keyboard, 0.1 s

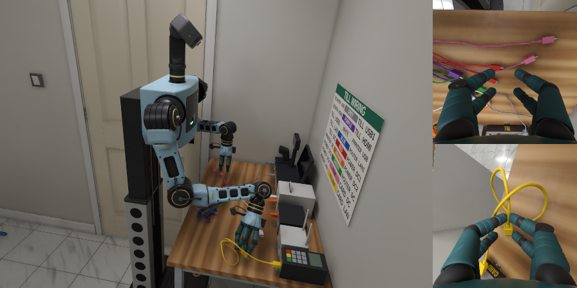R 141 740 728, -29 79 -55, -18 51 84, 0, tips 19 -3 128, 19 13 130, -19 20 131, -19 -20 131. L 88 700 1251, 0 100 0, 16 0 99, 31, tips 18 23 131, 19 -24 131, -19 -23 131, -19 23 131. Base. Camera 798, 2 41 91, 100 -6 0

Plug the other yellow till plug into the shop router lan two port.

R> j1 L> x1
